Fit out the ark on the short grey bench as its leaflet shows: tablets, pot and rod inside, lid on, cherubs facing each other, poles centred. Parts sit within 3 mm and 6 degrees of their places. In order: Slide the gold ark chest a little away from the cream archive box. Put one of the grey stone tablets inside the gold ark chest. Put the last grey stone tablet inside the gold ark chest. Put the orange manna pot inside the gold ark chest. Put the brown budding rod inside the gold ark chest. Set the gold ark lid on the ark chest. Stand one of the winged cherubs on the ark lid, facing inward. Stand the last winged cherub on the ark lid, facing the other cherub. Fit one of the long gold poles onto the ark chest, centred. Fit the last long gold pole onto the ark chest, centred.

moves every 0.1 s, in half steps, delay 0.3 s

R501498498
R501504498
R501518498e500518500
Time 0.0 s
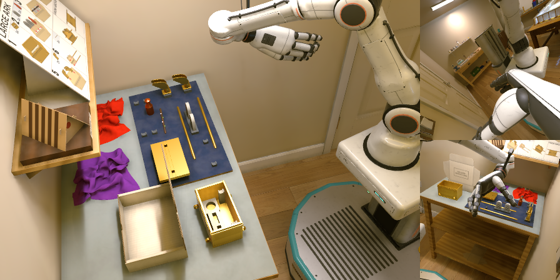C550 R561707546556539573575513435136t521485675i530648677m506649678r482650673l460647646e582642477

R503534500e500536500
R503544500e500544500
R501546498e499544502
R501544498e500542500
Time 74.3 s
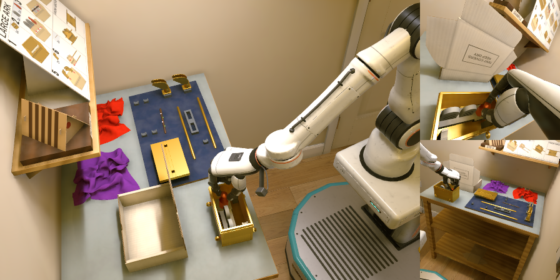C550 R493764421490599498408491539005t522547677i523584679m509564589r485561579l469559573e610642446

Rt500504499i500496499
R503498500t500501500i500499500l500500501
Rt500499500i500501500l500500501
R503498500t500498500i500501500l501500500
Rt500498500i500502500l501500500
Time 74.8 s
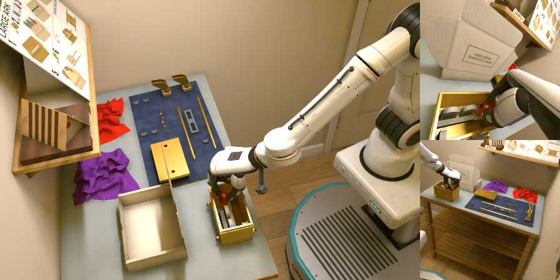C550 R493764421490599498408491538006t522546677i522584679m509564589r485561579l469559573e610642446

Rt500497500i500503500
hold
Rt500500499m500499502r500499501l500499501
Rt500502500
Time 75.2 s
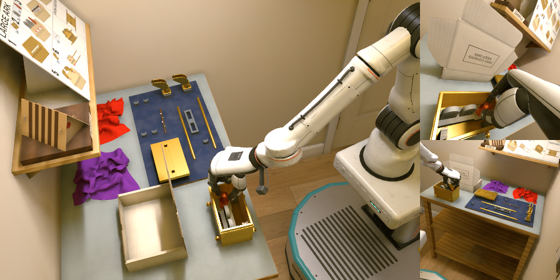C550 R494764421490599498408491538010t522544677i522586679m509564589r485561579l469559573e610642446

hold
R502496501t500501500
R502480501
R502458501i499501499m500500502r500500502l501500501
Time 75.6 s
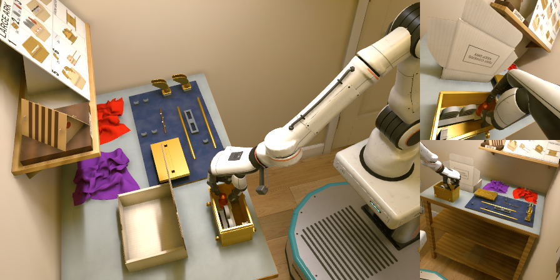C550 R494764421490599498408491538011t522543677i522589679m509563590r485560580l468558574e610642446

R502440501i499500499m500499507r500498506l501500504
R503436500m500499506r500499505l502498507
R502442501i500499500m500497507r501496506l501498506
R502454501t499501500m499500508r501497505l500500504
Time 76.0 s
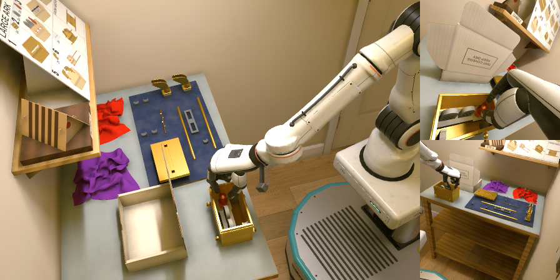C550 R494758421489599498408491538010t522544677i522589679m510563591r485560582l468558574e614641448

R502474501r500498504l500500502
R500490500m499502505r500500503l501500502
Rm500501503r500501502
Rr500501502l501499502
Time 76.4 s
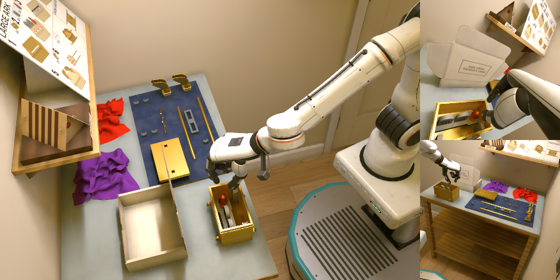C550 R494747421490599498408491538009t522544677i522589678m509560601r486555589l469557581e619641450

Rr500501502
Rt500495501i499507501
Rt499478503i498526503
Rt499457502i498546501
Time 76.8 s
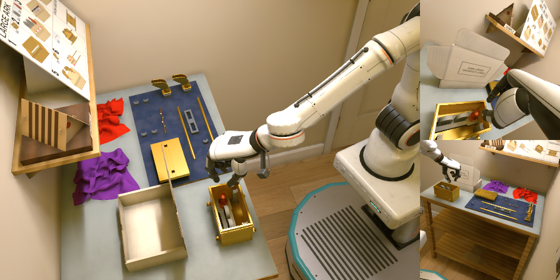C550 R494746421490599498408491538009t521545677i522589678m509562605r486556593l470556584e619641450

Rt500451499i499549497
Rt501463496i501533494
Rt501479496i502515496l500500501
hold
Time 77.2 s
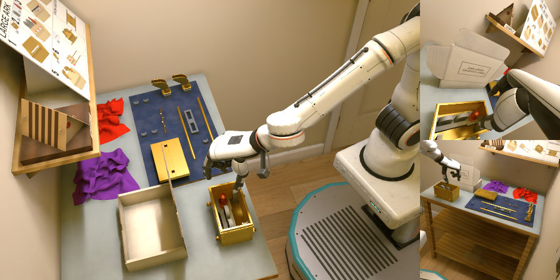C550 R494746421490599498408491538070t520506679i520633680m509562606r486557593l470556584e619641450

hold
hold
hold
hold
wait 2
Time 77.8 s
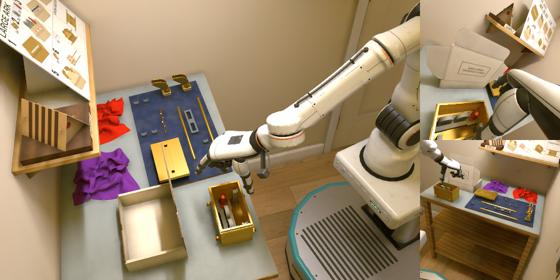C550 R494746421490599498408491538099t521485675i522648676m509562606r486557593l470556585e619641450

hold
R499498504i500498501
R486498525500496500500t500505501i499487502
R474498549501492498500t500511501i499482502
R466498566501490498500t500513501
R465498571500492500500t500513500i500490499
R463498574500492500500t500512500i501490500
R460498574501490498500t500512500i501489500
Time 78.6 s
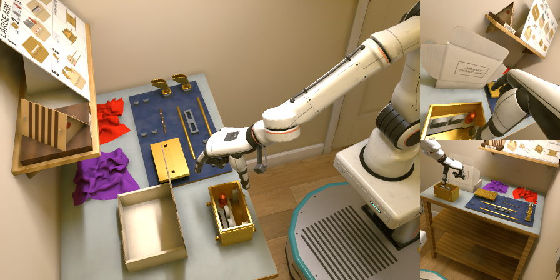C550 R490746427491600498407492535083t522493677i521633678m509562606r486557593l470556585e617641451

R460498574501490498500t500512500i500487499
R463498574502490501500t500512500i500488494
R463498574502490501500t500510499i500488486
R463498574503490500500t500509495i502488480
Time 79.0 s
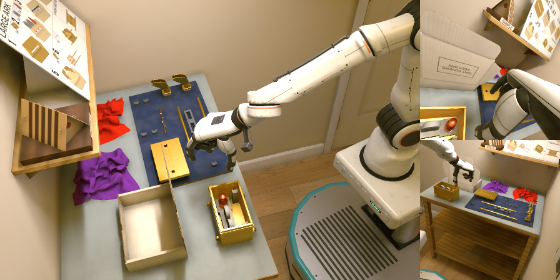C550 R482746443493600497404494527061t522508677i522620678m509562606r486557593l470556585e612641452

R461496572503492500500t500510488i502490485
R463498574501492498500t501510483i502490493
R464498572500490500500t500504491i501490499
R463498574502490501500t501505489i501490500
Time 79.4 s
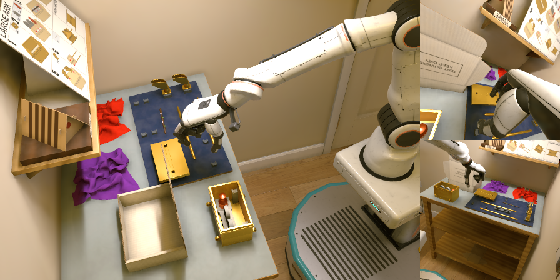C550 R473746458495600497402495520038t522522674i523602660m509562606r486557593l470556585e604643455

R463498574503490500500t501509494i500495500
R463500571503490500500t502511494i501496499
R463500571502490501500t501509499i500498500
R463498574500490500500t501506500
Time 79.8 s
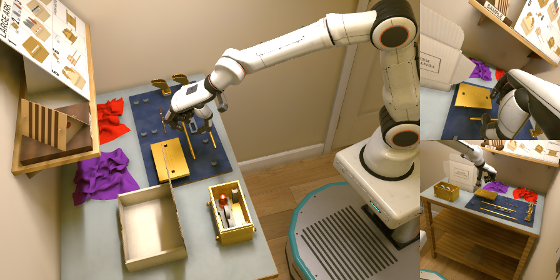C550 R465746474496600497401496512023t523531658i525590657m509562605r486557593l470556585e594647460

R464496572500492500500t500502500
R463498571503492500500t500502500
R464498569503490500500t500503500
R463498571502490501500t500501499i500497499l500500499
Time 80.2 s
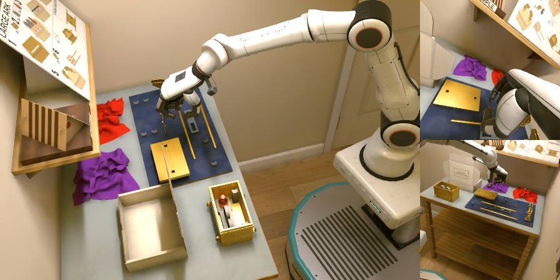C550 R456746489498600497400498504012t524542655i525588657m509562605r486557593l470556585e584653467

R464498569502490501500t501505497i501494497m500500496r500501497l501500497
R465502568500492500500t500501499i500499499m499500500r499500500l501500500
R468508565500492500500t500501501i500502501m500500501
R470516559502492501500r500500502l500500502
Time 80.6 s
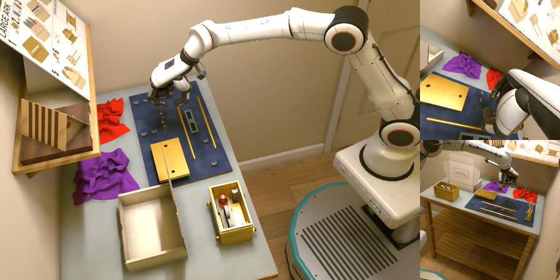C550 R447746505499600498400499496009t524544655i525587657m509562605r486557593l470556584e574662476

R474524549502494501500t500500501
R480530538502496501500
R485532532502496501500
R489532525502496501500
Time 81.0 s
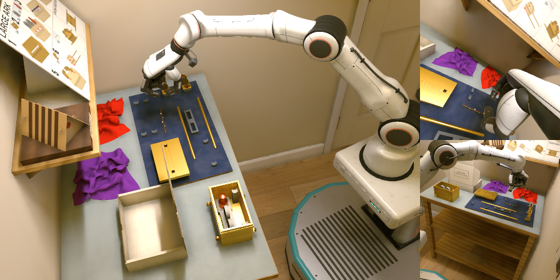C550 R440749518500600498401500489008t524546655i525587657m509562605r486557593l470556585e564674484

R490534521
R493534515
R494530513500498500500
R495530512
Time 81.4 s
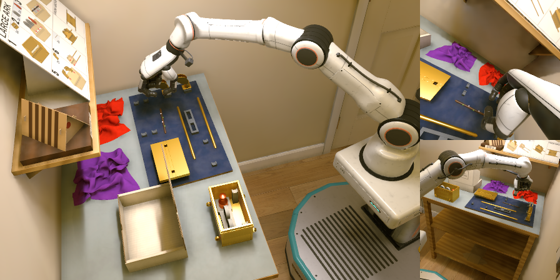C550 R436757525501600499401500486007t524546655i525588657m509562605r486557594l470556585e559684489

R495530512
R496530510502498501500
R496530510
R496530510
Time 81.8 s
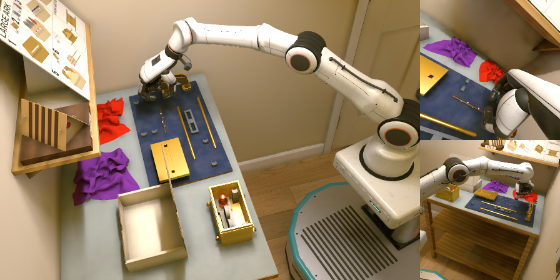C550 R435764528501600499401501485007t524546655i525588657m509562605r486557594l470556585e557690491

R496530510
R496530510500498500500
R496528510
R496526510
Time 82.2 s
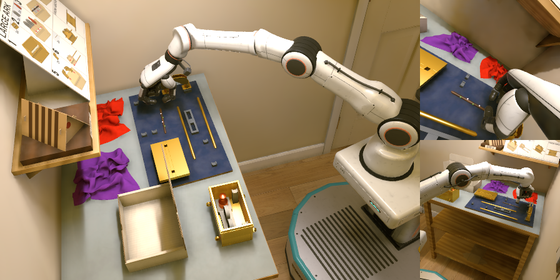C550 R433772530501600499401501484007t524546655i525588657m509562605r486557594l470556585e555695493

R500514506
hold
hold
R501498498
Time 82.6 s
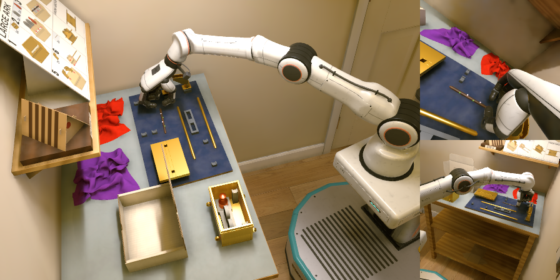C550 R432778533502600499401501483007t524546655i525588657m509562605r486557594l470556585e553702495

hold
hold
R503496500
hold
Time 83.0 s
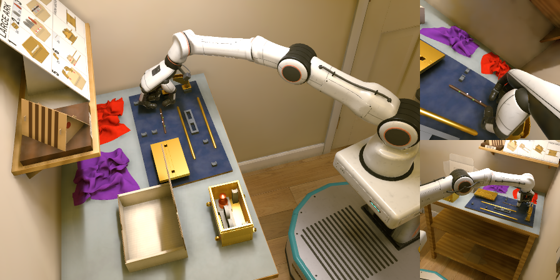C550 R432778533501600499401501483007t524546655i525588657m509562605r486557594l470556585e553702495

R504496498
R504494498
hold
hold
hold
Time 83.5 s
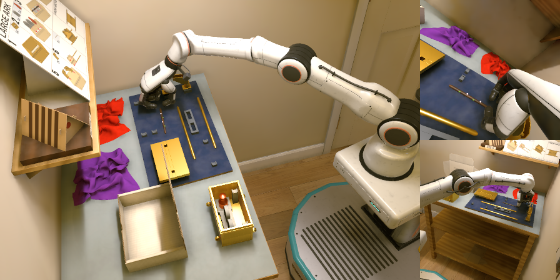C550 R432778533501600499401501483007t524546655i525588657m509562605r486557594l470556585e553701495

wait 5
R501512498500498503500
R501528498
R501530498
R501520498
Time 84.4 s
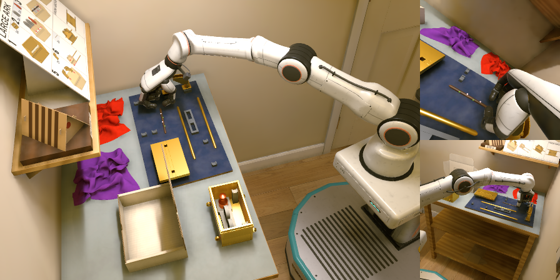C550 R432779533500600499402500483007t524546655i525588657m509562605r486557594l470556585e554701495

R501508498
hold
hold
Rt500503500i500497500
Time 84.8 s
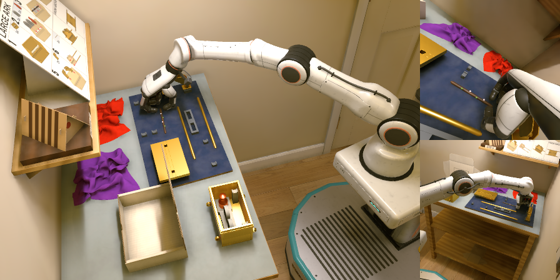C550 R432784532500600499402500482007t524546655i525588657m509562605r486557594l470556585e553703495

Rt500506500i500494500
Rt500505500
Rt500504500i501494500
Rt500503500i501494500
Ri501494500
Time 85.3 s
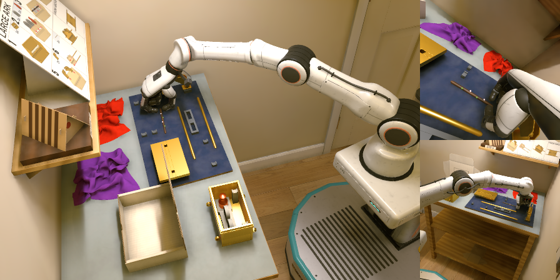C550 R432784532500600499402500482001t524550655i525583657m509562605r486557594l470556585e553703495

Rt500503500i501494500
Rt500504500
Rt500500499i500499499
R504498498t500502498i500497498m500500499r500500499l500500499
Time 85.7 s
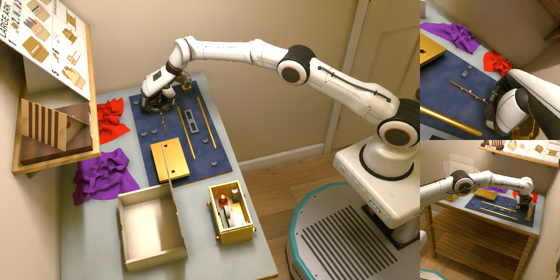C550 R432784532500600499402500482000t524553655i527577658m509562605r486557594l470556585e553703495

Rt500503497i500496497m500500496r500500496l500500496
Rm500499495l501500496
Rt501505498i501495497m500500495r500500496l501501496
R503496500t501506498i501494497m500500495r500500496l501501496
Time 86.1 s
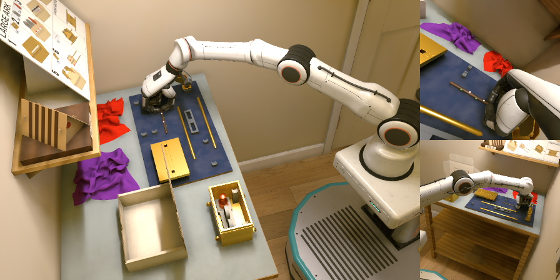C550 R432784532500600499402500482000t524553655i526576657m509562604r486557592l470556584e553702495

R503488500t501507497m500500495r500500496
R503480500m500500496r500501496l500501497
R503466497m500500496r499501496l500501497
R505454494m500500496r499501496l500501497
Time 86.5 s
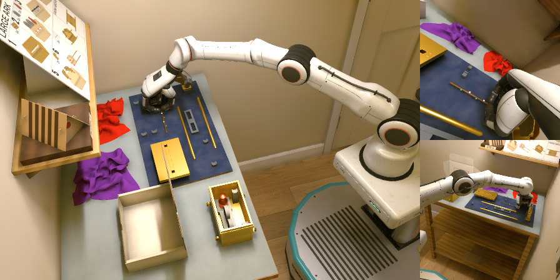C550 R432783532500600499402500482000t524553655i526576657m509562597r486557587l470557578e553702495

R509430487501500498500m500500496r499501496l500501497
R514410481
R519398472501500496500m500502498r500502498l500501498
R526400464
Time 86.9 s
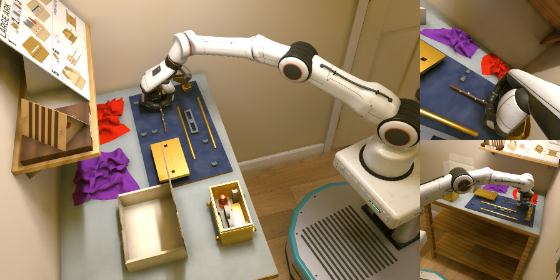C550 R433774531500600499402500483000t524554654i526576657m510562592r486558582l469558575e555697493

R534418445502500494500
R547438427502500491500m500501499r499502499
R555462415504500490500
R557482409504500490500
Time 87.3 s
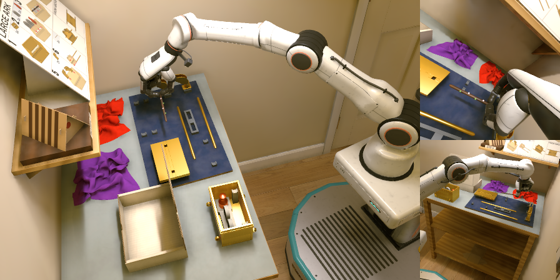C550 R438754524502600500401502483000t524554654i526576657m510563590r486560580l469559573e560681488

R560496406504500490500
R561498405503500487500
R560498406503502487500
R560498406504502490500
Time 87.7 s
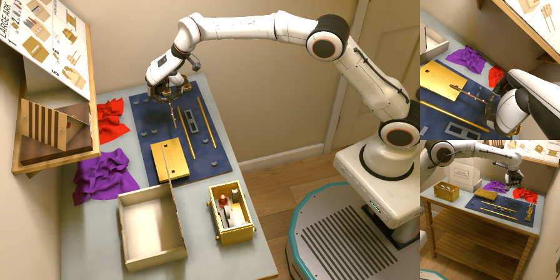C550 R450749505508600503402509484000t524554654i526576657m510564589r485561580l469559573e571664476

R560498406504500490500
R561498405503500487500
R558498405503500487500
R558498405502500489500
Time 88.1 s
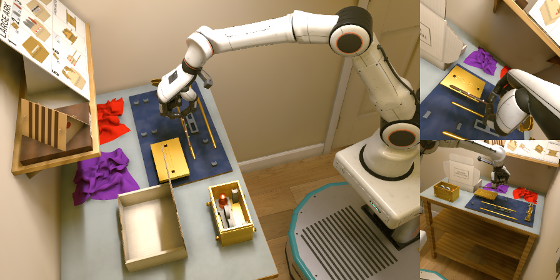C550 R463749485515599506402516486000t524554654i526576657m510564589r485561580l469559573e582654466

R560498406504500490500
R559500408504500490500
R560500406502500489500
R560500406502502489500
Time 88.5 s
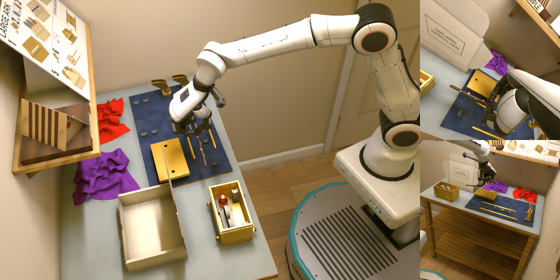C550 R476749466522597509404523487000t524554654i526576657m510564589r485561580l469559573e591648458

R559500408502502489500
R560498406502500489500
R556498411502500489500
R553500414504502490500
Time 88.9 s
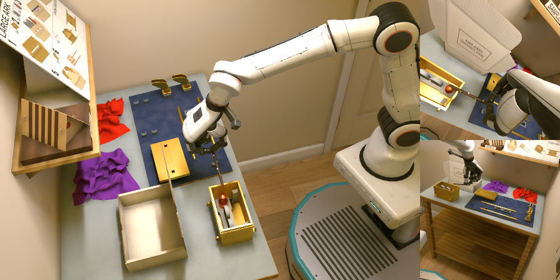C550 R489749445529595511405530489000t524554654i526576657m510564589r485561580l469559573e599645452

R546500429502500491500
R533500449501500493500
R517498475
R507500492
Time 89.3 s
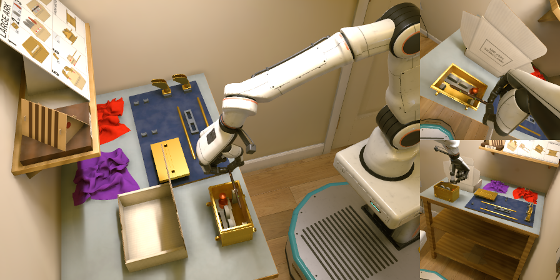C550 R500749428535593514407536490000t524554654i526576657m510564589r485561580l469559573e604643449

hold
R502500501
hold
hold
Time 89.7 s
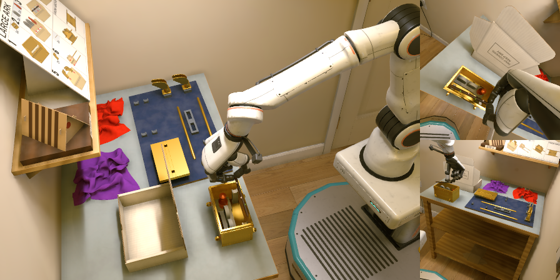C550 R503749425537592514408538490000t524554654i526576657m510564589r485561580l469559573e604643448

hold
R500500500
hold
hold
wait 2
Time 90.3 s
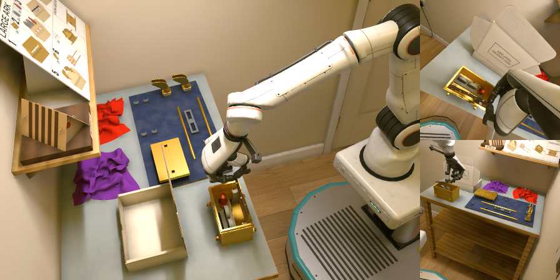C550 R503749424537592514408538490000t524554654i526576657m510564589r485561580l469559573e604644448

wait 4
R500512503498502499500
R500524506497504500500
R500530506
R502528504497504500500
R502530501
R500528500
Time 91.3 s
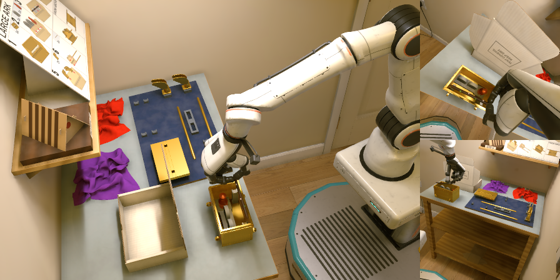C550 R502753425538592512408539491000t524554654i526576657m510564589r485561580l469559573e602644448

R501526498
R504524498
R503518500
R501510498
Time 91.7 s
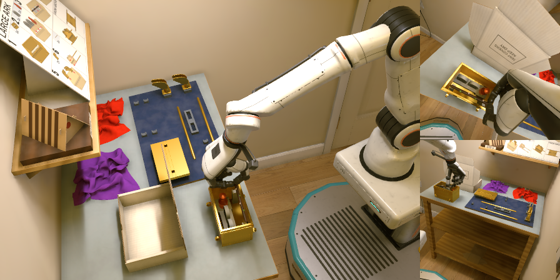C550 R502759425538592511408539492000t524554654i526576657m510564589r485561580l469559573e599645447

R500504500
hold
hold
hold
